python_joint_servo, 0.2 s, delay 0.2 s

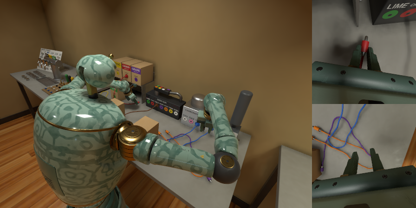R joints 103 78 -73 111 128 -111 49, 494 -392 202, 24 8 -97, 35 -94 0, 30. L joints 103 50 -105 93 87 -55 45, 650 264 52, 49 -17 -86, -34 -94 -1, 16. Torso joints 220. Base. Camera -187 -542 732, 70 50 -51, 60 -80 4
right.servo_j([1.802, 1.353, -1.279, 1.932, 2.241, -1.941, 0.860])
right.gripper.move(0.030)
left.servo_j([1.801, 0.881, -1.834, 1.619, 1.524, -0.958, 0.788])
left.gripper.move(0.016)
torso.move(0.220)
base.move(0.000, 0.000, 0.000)

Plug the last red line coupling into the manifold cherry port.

right.servo_j([1.800, 1.353, -1.279, 1.933, 2.239, -1.938, 0.859])
left.servo_j([1.857, 0.692, -1.889, 1.701, 1.382, -1.152, 1.424])
left.gripper.move(0.000)
